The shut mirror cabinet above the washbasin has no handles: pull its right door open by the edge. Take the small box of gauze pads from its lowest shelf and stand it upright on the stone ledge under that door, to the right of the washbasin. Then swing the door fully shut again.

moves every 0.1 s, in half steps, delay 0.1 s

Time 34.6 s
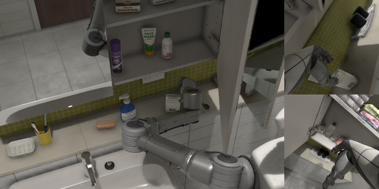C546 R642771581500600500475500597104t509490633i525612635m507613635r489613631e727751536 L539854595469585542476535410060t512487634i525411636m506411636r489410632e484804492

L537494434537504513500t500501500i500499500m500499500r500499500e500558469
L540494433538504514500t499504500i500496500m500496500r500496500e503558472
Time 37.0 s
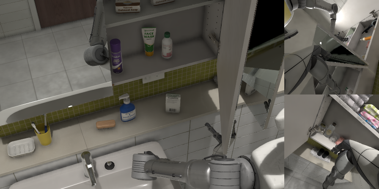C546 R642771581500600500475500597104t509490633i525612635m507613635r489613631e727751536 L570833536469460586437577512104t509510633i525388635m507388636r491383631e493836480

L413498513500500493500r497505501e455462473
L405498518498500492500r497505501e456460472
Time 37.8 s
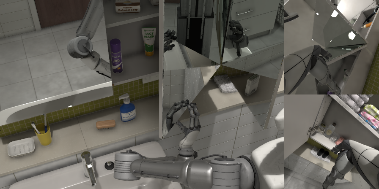C546 R642771581500600500475500597104t509490633i525612635m507613635r489613631e727751536 L533833548466464587443581511104t509510633i525388635m507388636r487388631e477821470

L435500550499500495500
L444500550499500495500e500488512
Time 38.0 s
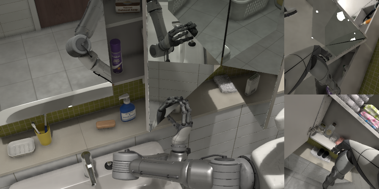C546 R642771581500600500475500597104t509490633i525612635m507613635r489613631e727751536 L526833553465464587444582511104t509510633i525388635m507388636r487388632e476819469

L450498549499498495500r501500500e502490515
L458498547499498495500e505496515
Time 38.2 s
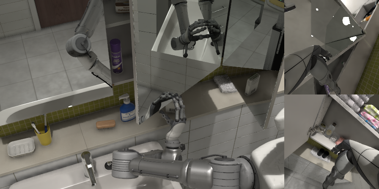C546 R641771581500600500475500597104t509490633i525612635m507613635r489613631e727751536 L520833559465465587445583511104t509510633i525388635m507387636r487388632e476817470

L464498544r501499499e507500516
L468498542498500496500e509500517
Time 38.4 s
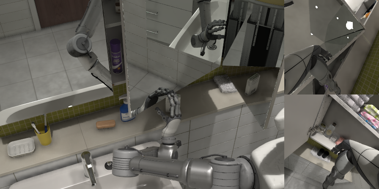C546 R641771581500600500475500597104t509490633i525612635m507613635r489613631e727751536 L516833564464466587447584511104t509510633i525388635m507387636r488388632e476817471

L473498537r500499500e509500517
L477498535r500499500
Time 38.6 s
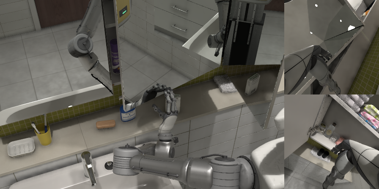C546 R641771581500600500475500597104t509490633i525612635m507613635r489613631e727751536 L512833568464467587448585510104t509510633i525388635m507387635r489387631e477816473

L479500534
L483498532
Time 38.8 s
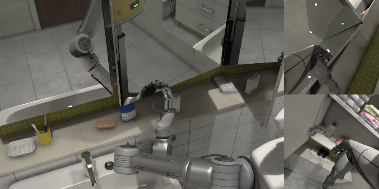C546 R642771581500600500475500597104t509490633i525612635m507613635r489613631e727751536 L510833572464467587448585510104t509510633i525388635m507387636r488387631e477816474

L486498527
L488498523
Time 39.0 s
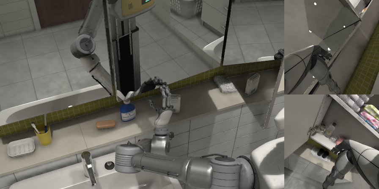C546 R641771581500600500475500597104t509490633i525612635m507613635r489613631e727751536 L508833576464467587448585510104t509510633i525388635m507387636r488387631e478817476

L490498520
L496498507
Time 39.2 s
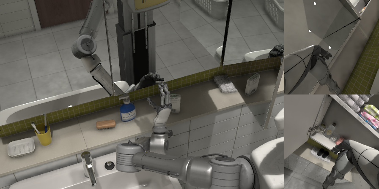C546 R642771581500600500475500597104t509490633i525612635m507613635r489613631e727751536 L507833578464467587448585510104t509510633i525388635m507387636r488387631e479817477

L502500485
L514504453
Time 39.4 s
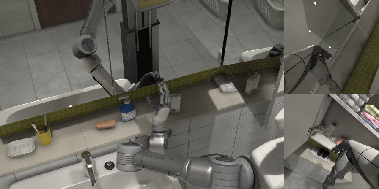C546 R642771581500600500475500597104t509490633i525612635m507613635r489613631e727751536 L506833579463467587448585510104t509510633i525388635m507387636r488387631e479817478

L524504428e484498472
L523502430e487498476
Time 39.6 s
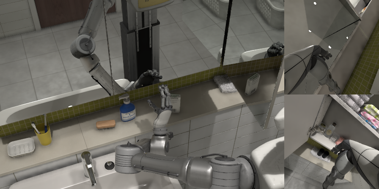C546 R642771581500600500475500597104t509490633i525612635m507613635r489613631e727751536 L508834573463468587448585509104t509510633i525388635m507387636r488387631e478817475

L517500448e491500483
L509500473
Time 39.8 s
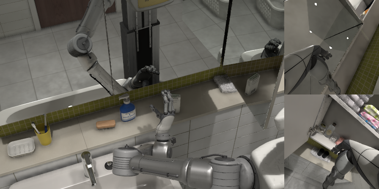C546 R642771580500600500475500597104t509490633i525612635m507613635r489613631e727751536 L510834566463468587448585509104t509510633i525388635m507387636r488387631e476816472

hold
hold
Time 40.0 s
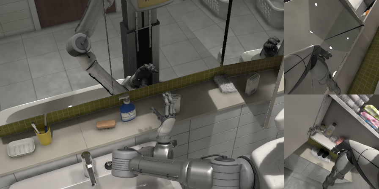C546 R642771581500600500475500597104t509490633i525612635m507613635r489613631e727751536 L511835564463468587448585510104t509510633i525388635m507387636r488387631e475816471

hold
hold
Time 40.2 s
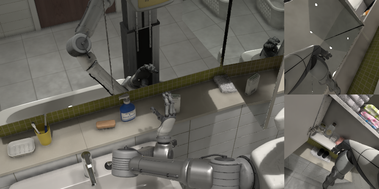C546 R641771581500600500475500597104t509490633i525612635m507613635r489613631e727751536 L511835565463468587448585510104t509510633i525388635m507387636r488387631e476816471

hold
L502498497
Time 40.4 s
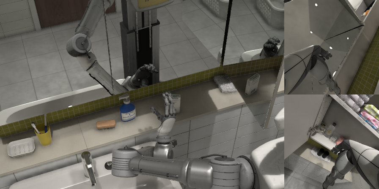C546 R641771581500600500475500597104t509490633i525612635m507613635r489613631e727751536 L511835565463468587448585510104t509510633i525388635m507387636r488387631e476816471

hold
hold
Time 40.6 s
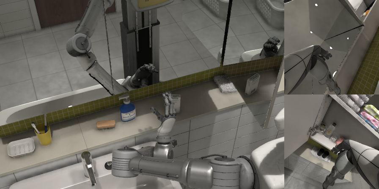C546 R642771581500600500475500597104t509490633i525612635m507613635r489613631e727751536 L511835564463468587448585510104t509510633i525388635m507387636r488387631e476816471

hold
hold
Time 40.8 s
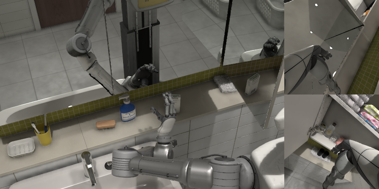C546 R641771581500600500475500597104t509490633i525612635m507613635r489613631e727751536 L511835565463468587448585510104t509510633i525388635m507387636r488387631e476816471

hold
hold
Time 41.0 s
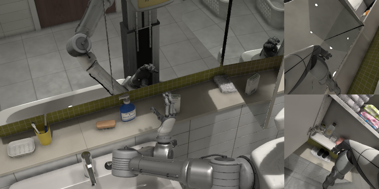C546 R641771581500600500475500597104t509490633i525612635m507613635r489613631e727751536 L511835565463468587448585510104t509510633i525388635m507387636r488387631e476816471

hold
hold
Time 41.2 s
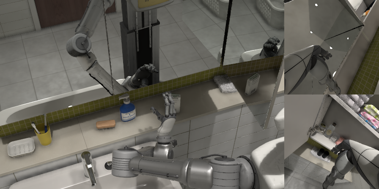C546 R641771581500600500475500597104t509490633i525612635m507613635r489613631e727751536 L511835565463468587448585510104t509510633i525388635m507387636r488387631e476816471

done
